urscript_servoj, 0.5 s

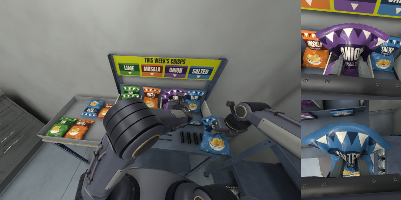R joints -13 -9 -19 119 -25 59 3, 339 -312 1057, 18 0 -98, 0 -100 0, 30. L joints -69 49 -26 99 -91 38 123, 536 -108 1073, 91 1 -42, 1 -100 -1, 31. Torso joints 526. Base. Camera 53 7 1543, 71 8 -70, 10 -99 0
servoj([-0.2270, -0.1615, -0.3260, 2.0779, -0.4370, 1.0349, 0.0551]) # right
rq_move(184) # right
servoj([-1.1986, 0.8615, -0.4597, 1.7275, -1.5916, 0.6701, 2.1398]) # left
rq_move(182) # left
set_torso([0.526])
set_base([0.000, 0.000, 0.0000])

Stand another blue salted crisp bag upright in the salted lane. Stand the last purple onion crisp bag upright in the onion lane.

servoj([-0.2277, -0.1627, -0.3249, 2.0782, -0.4369, 1.0362, 0.0563]) # right
rq_move(188) # right
servoj([-1.1332, 1.1485, -0.4925, 1.7147, -2.0101, 0.7663, 2.6977]) # left
rq_move(190) # left
